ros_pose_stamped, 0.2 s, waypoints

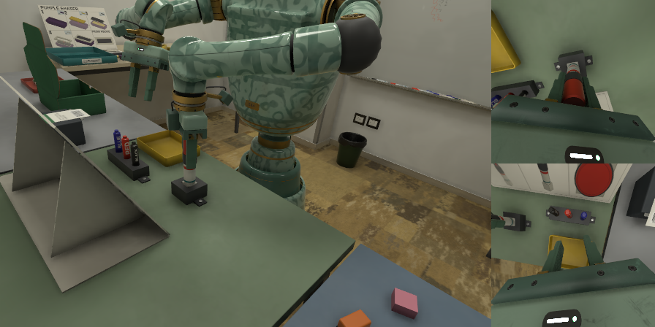R 492 -96 180, 32 10 -94, 33 -94 2, 39. L 517 134 97, 1 -1 -100, 44 90 -1, 29. Base. Camera 883 601 420, -67 -56 -48, -67 73 9
right_pose: {position: {x: 0.4923, y: -0.0962, z: 0.1801}, orientation: {x: -0.971, y: -0.168, z: -0.167, w: 0.021}}
right_gripper: {position: 0.0390}
left_pose: {position: {x: 0.5172, y: 0.1344, z: 0.0972}, orientation: {x: 0.226, y: 0.974, z: -0.004, w: 0.004}}
left_gripper: {position: 0.0294}
base: {forward: 0.0000, left: 0.0000, turn_left: 0.000}

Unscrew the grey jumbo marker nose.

right_pose: {position: {x: 0.4928, y: -0.0965, z: 0.1799}, orientation: {x: -0.970, y: -0.172, z: -0.169, w: 0.023}}
left_pose: {position: {x: 0.5157, y: 0.1351, z: 0.0973}, orientation: {x: -0.228, y: 0.974, z: -0.002, w: -0.003}}
left_gripper: {position: 0.0005}
base: {forward: 0.0000, left: -0.0001, turn_left: 0.000}
